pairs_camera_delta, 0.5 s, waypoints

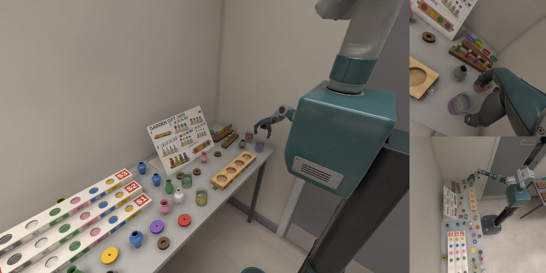R 374 -14 1279, -4 85 52, -75 -37 55, 69, tips 15 4 124, 24 87 126, 6 89 125, -10 40 66, -22 39 60. Base. Camera 780, 3 -85 -53

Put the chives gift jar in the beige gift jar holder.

position x=+1 y=+14 z=+11 rotation rx=+0.2 ry=+0.1 rz=-0.1 grip=-13 thumb thumb_x=+0 thumb_y=+4 thumb_z=+0 index index_x=+0 index_y=-2 index_z=+0 middle middle_x=+1 middle_y=-4 middle_z=+0 ring ring_x=+0 ring_y=+0 ring_z=+0 little little_x=+1 little_y=+0 little_z=+0
